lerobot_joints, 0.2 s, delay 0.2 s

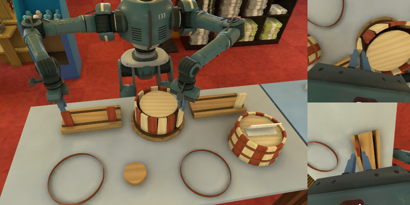R joints 111 76 -112 100 -85 87 114, 424 -423 154, 0 1 -100, -100 1 0, 19. L joints 104 22 -106 82 -75 81 14, 514 82 163, 0 -1 -100, -69 -72 1, 10. Torso joints 392. Base. Camera 1133 -154 830, -70 13 -70, 17 99 1
{"right_j1.pos": 111.3, "right_j2.pos": 75.7, "right_j3.pos": -112.4, "right_j4.pos": 100.0, "right_j5.pos": -84.8, "right_j6.pos": 87.3, "right_j7.pos": 113.9, "right_grip.pos": 17, "left_j1.pos": 103.6, "left_j2.pos": 21.6, "left_j3.pos": -105.7, "left_j4.pos": 81.9, "left_j5.pos": -75.4, "left_j6.pos": 81.0, "left_j7.pos": 13.9, "left_grip.pos": 9, "t1.pos": 391.7, "forward.pos": 0.0, "left.pos": 0.0, "turn_left.pos": 0.0}

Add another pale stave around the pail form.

{"right_j1.pos": 109.6, "right_j2.pos": 75.3, "right_j3.pos": -112.9, "right_j4.pos": 99.6, "right_j5.pos": -85.4, "right_j6.pos": 85.2, "right_j7.pos": 113.7, "right_grip.pos": 17, "left_j1.pos": 102.8, "left_j2.pos": 20.2, "left_j3.pos": -106.2, "left_j4.pos": 83.5, "left_j5.pos": -76.6, "left_j6.pos": 80.0, "left_j7.pos": 15.3, "left_grip.pos": 0, "t1.pos": 391.7, "forward.pos": 0.1, "left.pos": -0.1, "turn_left.pos": 0.0}
